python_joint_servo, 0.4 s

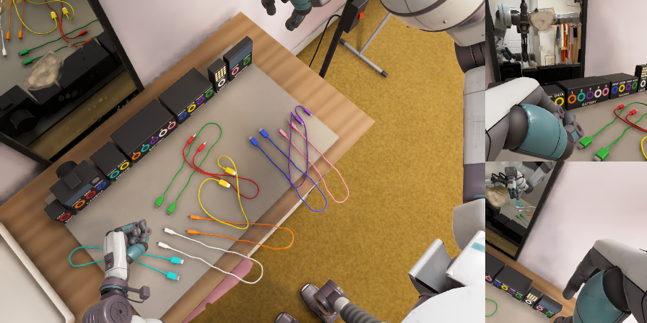R joints 113 58 -50 110 -105 103 -136, 663 -308 545, 0 0 -100, 100 0 0, 15, tips 21 33 153, 23 83 155, 8 54 93. L joints 28 16 9 117 56 -74 4, 654 198 99, 11 -60 -79, -95 17 -26, 0, tips 48 -78 126, 30 -53 80, 7 -50 80. Torso joints 482. Base. Camera 374 84 1095, 22 -22 -95, -70 -71 0
right.servo_j([1.971, 1.013, -0.869, 1.926, -1.834, 1.805, -2.378])
right.gripper.move(0.015)
right.move_thumb(0.021, 0.033, 0.153)
right.move_index(0.023, 0.083, 0.155)
right.move_middle(0.008, 0.054, 0.093)
left.servo_j([0.495, 0.285, 0.158, 2.038, 0.977, -1.284, 0.062])
left.gripper.move(0.000)
left.move_thumb(0.048, -0.078, 0.126)
left.move_index(0.030, -0.053, 0.080)
left.move_middle(0.007, -0.050, 0.080)
torso.move(0.482)
base.move(0.000, 0.000, 0.000)

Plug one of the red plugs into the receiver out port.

right.servo_j([1.959, 1.010, -0.864, 1.929, -1.828, 1.790, -2.358])
right.gripper.move(0.016)
right.move_index(0.022, 0.083, 0.155)
left.move_thumb(0.047, -0.079, 0.126)
